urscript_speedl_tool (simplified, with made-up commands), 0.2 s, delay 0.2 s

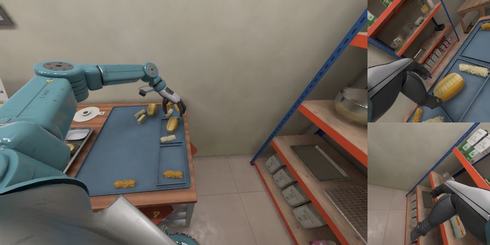R 460 223 97, 0 100 0, 52 0 85, 96, tips 15 -12 123, 21 106 124, 4 106 125. L -54 408 495, 0 100 0, -98 0 19, 66, tips 15 -6 125, 21 -88 126, 4 -88 126. Base. Head 32 44. Camera 494, 0 69 72, 100 0 0

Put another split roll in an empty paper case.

right: speedl(in_tool([0.000, 0.000, 0.000, 0.00, 0.00, 0.00]), a=5)
right: rq_move(0)
right: set_thumb([0.000, 0.000, 0.000])
right: set_index([0.000, 0.000, 0.000])
right: set_middle([0.000, 0.000, 0.000])
left: speedl(in_tool([0.072, 0.007, 0.072, 0.00, 0.00, -0.02]), a=5)
left: rq_move(78)
left: set_thumb([0.000, 0.000, 0.000])
left: set_index([0.000, 0.000, 0.000])
left: set_middle([0.000, 0.000, 0.000])
set_base([0.000, 0.000, 0.00])
set_head([0.00, 0.00])
